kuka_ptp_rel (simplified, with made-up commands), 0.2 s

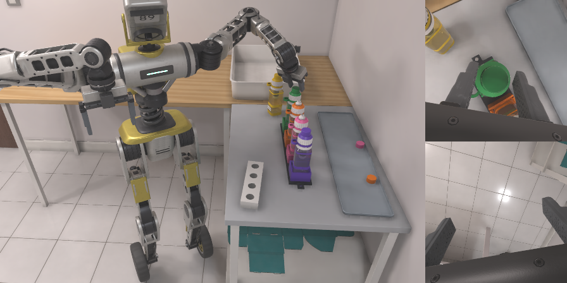R joints 133 52 -102 114 -58 99 -118, 348 -204 365, 0 0 -100, 0 100 0, 110. L joints 71 127 -77 130 -111 95 117, 141 571 220, -19 48 -86, 93 37 0, 45. Torso joints 472. Base. Camera 1237 -276 903, -75 32 -58, 40 92 -2

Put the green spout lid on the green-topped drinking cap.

R: PTP_REL {A1 0.01, A2 0.06, A3 0.00, A4 0.03, A5 -0.01, A6 0.00, A7 -0.01}
L: PTP_REL {A1 0.04, A2 0.16, A3 0.15, A4 0.28, A5 0.07, A6 0.06, A7 -0.07}
